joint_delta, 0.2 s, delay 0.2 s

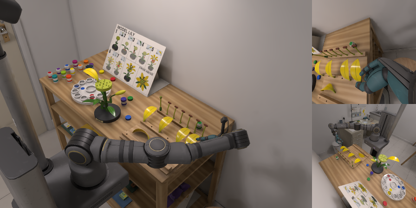R joints 57 92 92 32 129 -105 -156, 494 -196 112, -40 86 -31, 62 1 -79, 13, tips 13 24 104, 18 54 106, 4 46 94. Torso joints 593. Base. Camera -238 -669 1022, 54 55 -64, 71 -70 0

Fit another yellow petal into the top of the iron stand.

R529537487556487546500501t500500500i500500500m500502503 B500500500
